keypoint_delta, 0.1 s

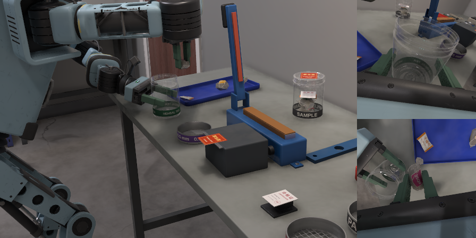R -10 384 1435, 0 100 0, 79 0 61, 24. L -63 472 1364, 90 21 -39, -40 -1 -92, 81. Base. Camera 527, -2 37 93, 100 6 0

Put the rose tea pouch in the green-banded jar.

R471484460496500508497500491 L500502500503500505498499494 B500500500
